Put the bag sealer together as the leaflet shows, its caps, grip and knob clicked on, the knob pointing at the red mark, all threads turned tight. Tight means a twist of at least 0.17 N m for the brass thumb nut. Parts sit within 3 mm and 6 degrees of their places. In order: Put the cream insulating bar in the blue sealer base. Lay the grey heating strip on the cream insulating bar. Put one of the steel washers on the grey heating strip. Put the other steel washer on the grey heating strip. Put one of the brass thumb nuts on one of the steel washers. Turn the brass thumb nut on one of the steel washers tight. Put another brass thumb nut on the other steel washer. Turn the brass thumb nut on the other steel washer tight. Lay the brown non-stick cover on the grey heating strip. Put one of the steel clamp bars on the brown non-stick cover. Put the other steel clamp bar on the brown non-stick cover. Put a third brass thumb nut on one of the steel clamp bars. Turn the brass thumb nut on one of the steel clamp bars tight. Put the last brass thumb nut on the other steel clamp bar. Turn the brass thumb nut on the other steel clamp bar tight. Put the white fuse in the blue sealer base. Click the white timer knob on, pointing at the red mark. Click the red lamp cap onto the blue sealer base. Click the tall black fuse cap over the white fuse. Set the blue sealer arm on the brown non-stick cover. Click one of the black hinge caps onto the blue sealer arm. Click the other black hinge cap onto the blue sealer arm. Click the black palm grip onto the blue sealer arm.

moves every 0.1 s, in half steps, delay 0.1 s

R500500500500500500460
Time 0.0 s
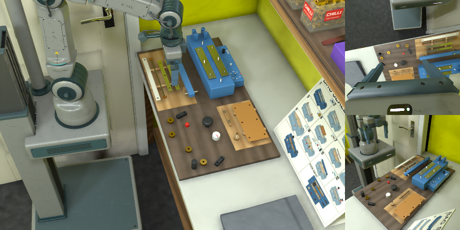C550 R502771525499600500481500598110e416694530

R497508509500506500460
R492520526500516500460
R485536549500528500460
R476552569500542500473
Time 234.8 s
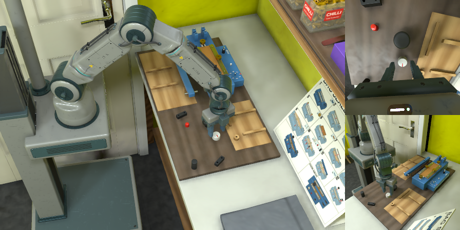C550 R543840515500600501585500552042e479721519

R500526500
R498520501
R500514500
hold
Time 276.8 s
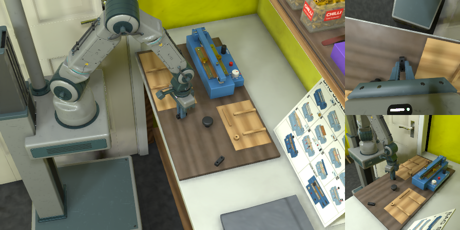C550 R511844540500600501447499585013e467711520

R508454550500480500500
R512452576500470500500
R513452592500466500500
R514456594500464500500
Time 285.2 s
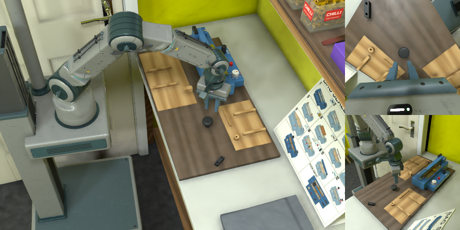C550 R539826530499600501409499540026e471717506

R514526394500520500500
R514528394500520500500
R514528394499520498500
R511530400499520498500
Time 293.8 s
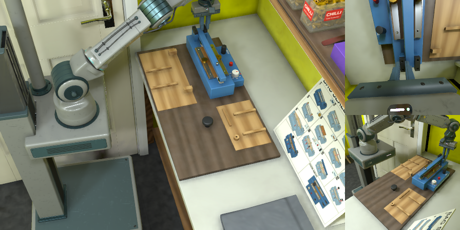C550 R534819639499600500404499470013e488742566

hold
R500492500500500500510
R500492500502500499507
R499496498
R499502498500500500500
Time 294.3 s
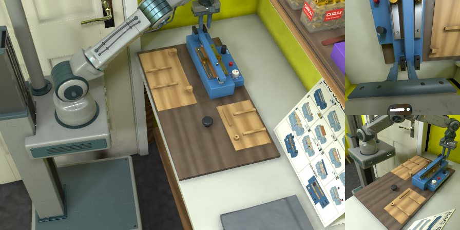C550 R534818639499600501404499470020e488741566

hold
hold
hold
R500486494500502500500
R500472481500504500500
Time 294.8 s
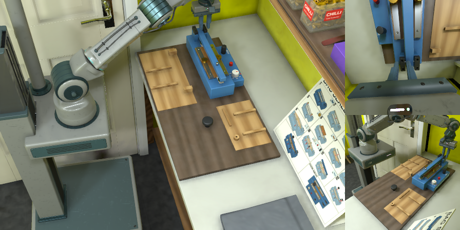C550 R534818639499600501404499470020e488741566

R500470448500508500500e495466453
R501480413500514500500e493452428
R501488394500518500500e488448418
R499490393500520500500
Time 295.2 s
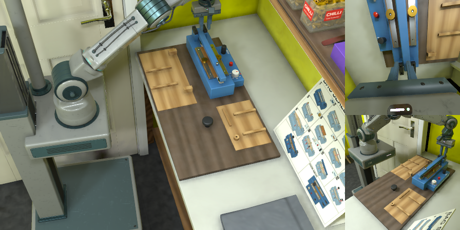C550 R534813629500600501403500476020e487734557

R499494393499520503500
R501496392499518503500
R501498392500518500500
R501500392500518500500
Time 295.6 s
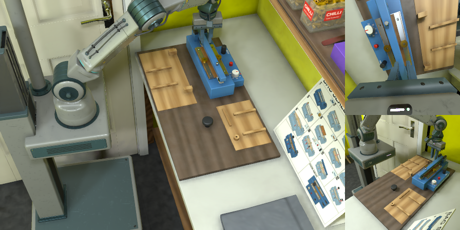C550 R534812607499600501401499490020e482724542

R501504392500518500500
R501508392498518501500
R499516395498518501500
R500522397500518500500e483488449
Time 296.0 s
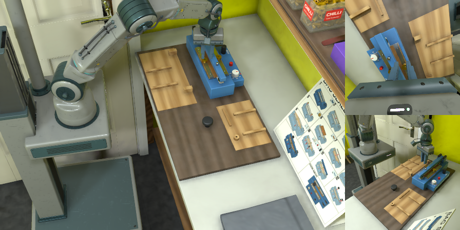C550 R535813585500600501400500503020e476717530

R501530399501518502500
R501536399500518500500
R501540401500518500500
R499540401500518500500
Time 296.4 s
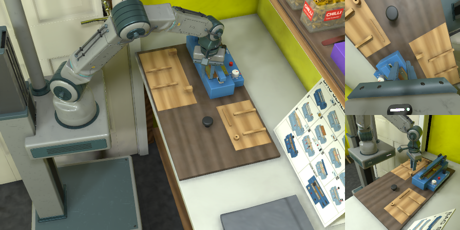C550 R535819563500600501401499516020e472715519

R499542401498516501500
R501542405498516501500
R502542409500516500500
R500540416500514500500
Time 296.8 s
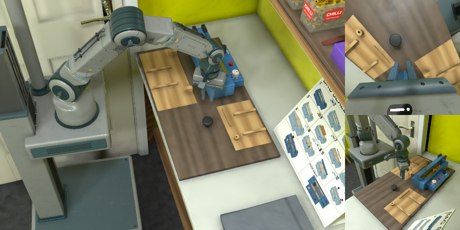C550 R535827543499600501404499528020e472716512

R499534439500510500500
R501524464500506500500
R499512485
hold
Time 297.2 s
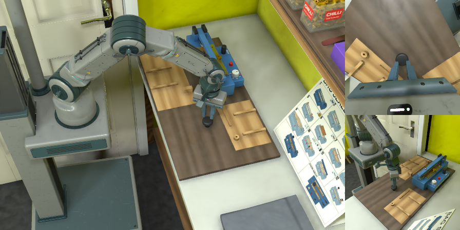C550 R536834530499600501407499536020e473719506

hold
R500500500
R500500500500500500534
hold
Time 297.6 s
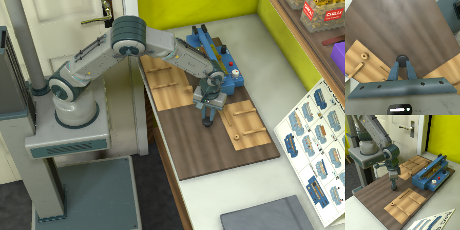C550 R536835529499600501407499536020e473719506

hold
hold
R500502500
R500512500
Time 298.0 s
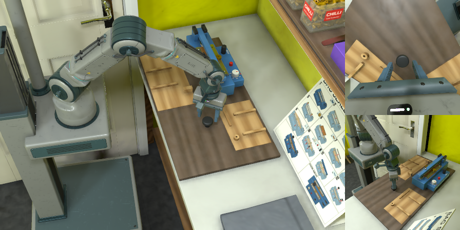C550 R536835529499600501407499536054e473719506

R500522500
R500526500
R500524500
R500518500
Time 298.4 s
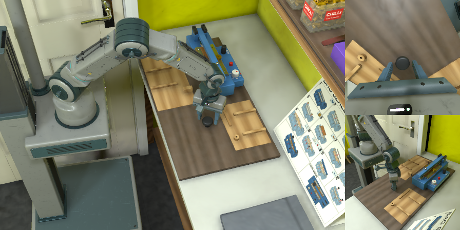C550 R536839530499600501407499536054e475720506

R500514500
hold
hold
hold
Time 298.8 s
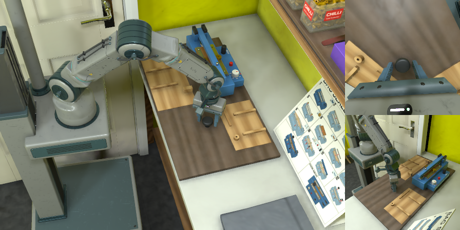C550 R536842530499600501407499536054e476722506

R500500500498500501460
R500500500498500501460
R500500500500500500460
R500500500500500500490
R500500500500500500490
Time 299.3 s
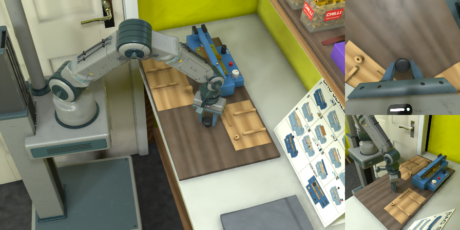C550 R536842530499600500407499536040e476722506

R500500500500500500490
hold
hold
hold
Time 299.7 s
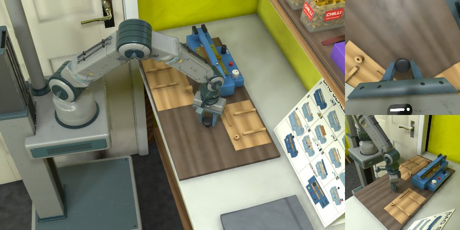C550 R536842529499600500407499536040e476722506

hold
R500482506
R503464516500498500500
R509446539500492500500e484482509
R512438561500486500500
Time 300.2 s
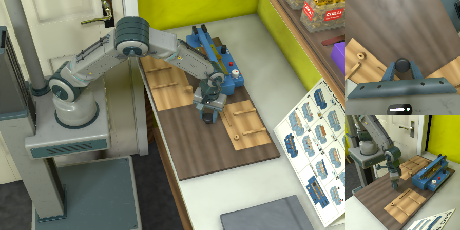C550 R536837532499600500406499535040e475720507

R515432573500484500500
R512432576500484500500
R515434577500484500500
R515436579500484500500
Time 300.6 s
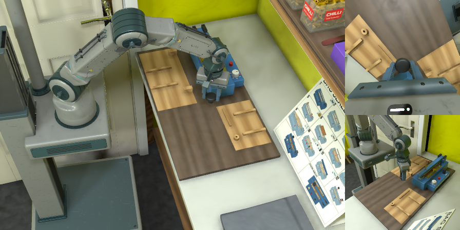C550 R539823547499600500403499524040e473717512

R516440581500484500500
R517444583500484500500
R516458587500482500500
R518472593500480500500
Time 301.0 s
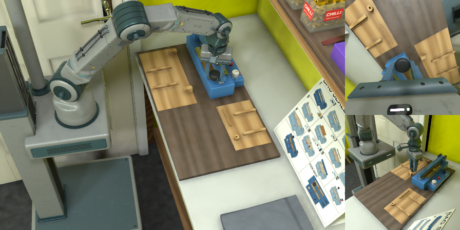C550 R542810564499600500401499512040e473716519

R517488591500480500500
R517500583500482500500
R512512557500488500500
R506518532502494499500
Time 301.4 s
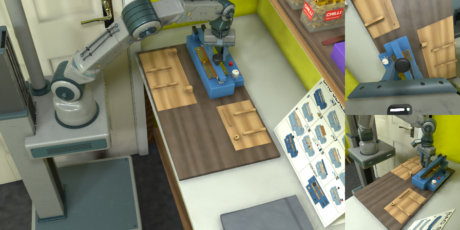C550 R545809582499600499400499498040e480721528

R502512512502498499500
hold
hold
hold
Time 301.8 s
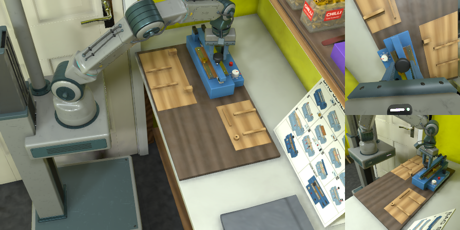C550 R545811585499600500400499497040e482723531

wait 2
R499504498
R499506498500502500500
R499506498500512500500
R500504500500522500500e502502499
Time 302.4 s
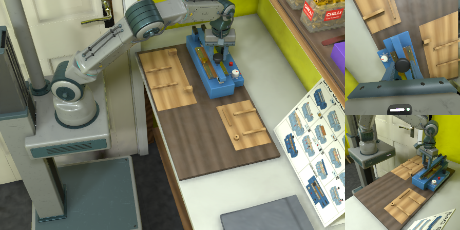C550 R545811584499600500400499497040e482723530

R500502500500528500500
R500504500500528500500
R500504500500528500500
R500504500500528500500
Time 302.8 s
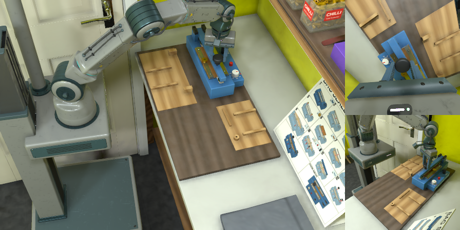C550 R545812584499600500401499515040e482723531

R500502500500518500500
R500500500
hold
hold
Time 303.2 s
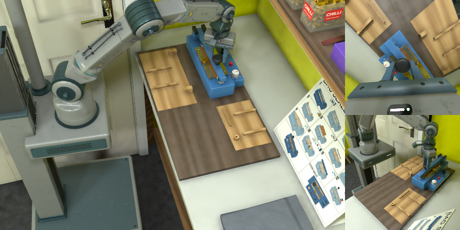C550 R545813584499600500404499528040e482723532

R500506500
R500514500
R500518500
R500518500
R500520500
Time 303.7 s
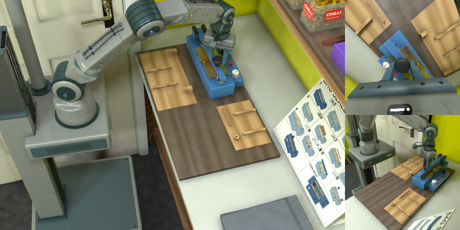C550 R545815584499600500404499528040e482723532

R500526500
hold
hold
R502512499
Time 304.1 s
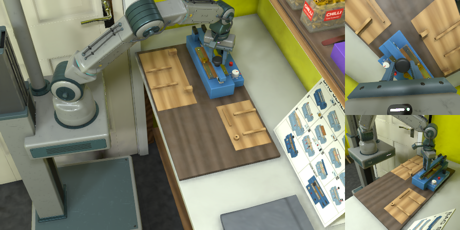C550 R545815584500600500404499528040e482723532

R500502500
R500496500
R500492500
R500490500
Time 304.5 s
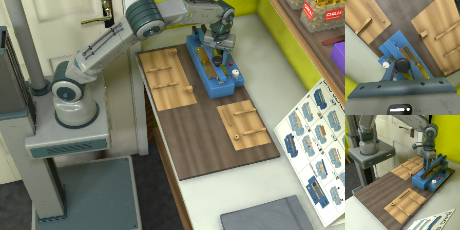C550 R545815584499600500404499528040e482723532

hold
hold
hold
R500502500
R500508500
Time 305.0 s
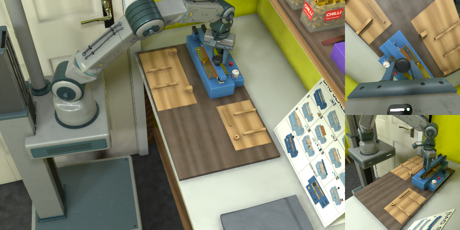C550 R545814584499600500404499528040e482723532

hold
hold
hold
R499500498500500500520
hold
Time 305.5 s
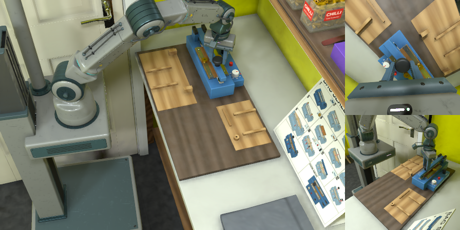C550 R545815584499600500404499528040e482723532

hold
hold
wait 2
R500486500500500500540
R497470499500500500540
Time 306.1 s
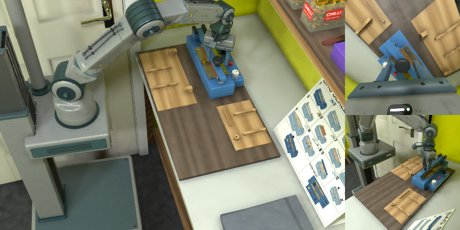C550 R545815584499600500404499528060e482723532

R483454493500500500540
R466446486500500500540
R446440478500500500540
R432442474500500500540
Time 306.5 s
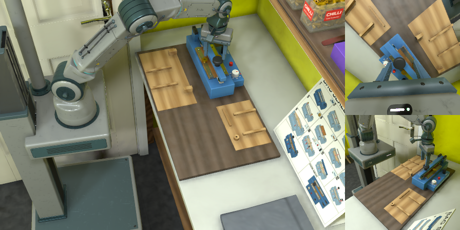C550 R541805582499600500404499528065e477718531

R423448470500500500529
R420454469
R424460468
R432466472
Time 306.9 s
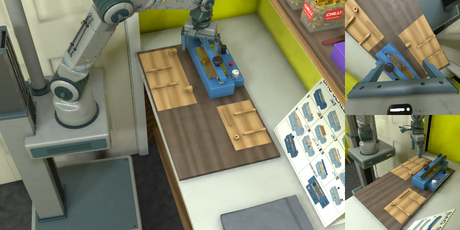C550 R525794576500600500404500528110e460706527

R449476479
R468486487
R485496494
hold
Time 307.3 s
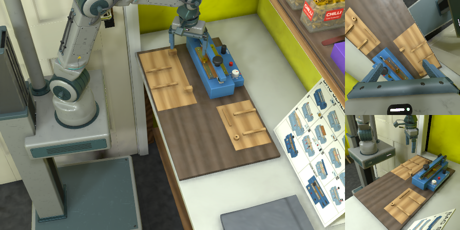C550 R516790572500600500404500528110e447700527

hold
hold
hold
hold
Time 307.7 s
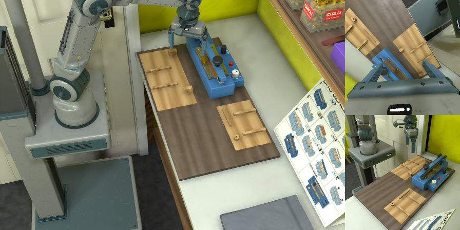C550 R516790572499600500404499528110e446700527

hold
hold
hold
hold
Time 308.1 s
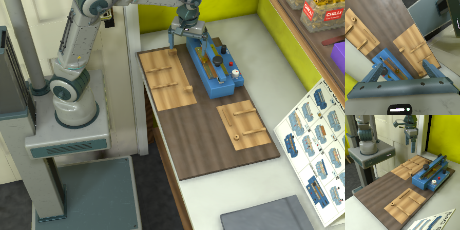C550 R516790572499600500404499528110e446700527

done
